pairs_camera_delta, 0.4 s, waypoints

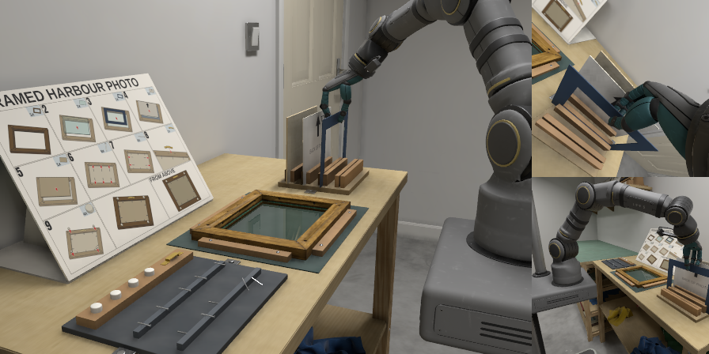R 163 -139 1214, 0 96 27, -91 -10 39, 8, tips 12 29 105, 18 50 106, 4 50 106. Base. Camera 352, 0 -96 -27

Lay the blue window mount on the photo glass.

position x=+0 y=-5 z=-2 grip=-8 thumb thumb_x=+1 thumb_y=+8 thumb_z=-2 index index_x=+0 index_y=-7 index_z=-2 middle middle_x=+0 middle_y=-5 middle_z=-1 | base forward=+0 left=+0 turn_left=+0.0
